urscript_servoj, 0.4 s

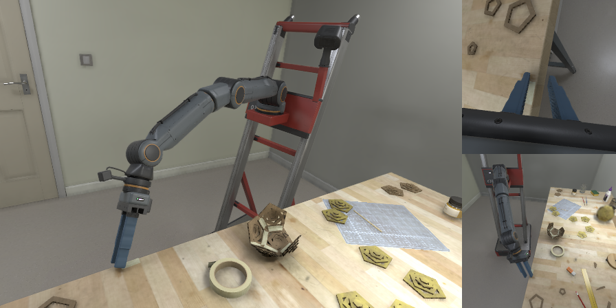R joints -14 79 33 24 36 13, 947 299 6, 47 36 -80, -13 -87 -47, 35. Torso joints 724. Camera 1121 815 521, -66 -64 -39, -72 69 8
servoj([-0.2448, 1.3774, 0.5790, 0.4184, 0.6280, 0.2315])
rq_move(185)
set_torso([0.724])

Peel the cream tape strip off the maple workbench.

servoj([-0.2423, 1.3832, 0.5784, 0.3902, 0.6353, 0.2463])
rq_move(190)
